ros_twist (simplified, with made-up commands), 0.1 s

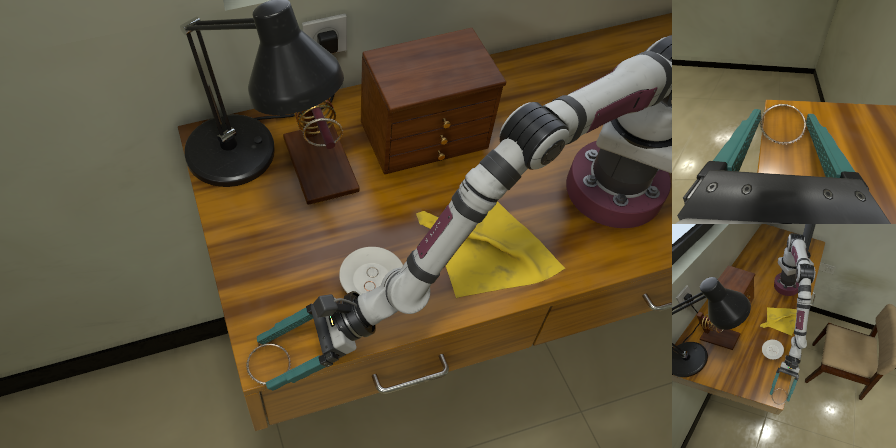R 581 -377 16, 57 -64 -51, -75 -67 0, 67. Camera 948 -53 1060, -50 -28 -82, -47 88 -1

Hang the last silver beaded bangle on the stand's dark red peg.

twist: {linear: {x: -0.053, y: -0.005, z: 0.164}, angular: {x: -0.31, y: 0.34, z: 0.10}}
gripper: {position: 0.058}
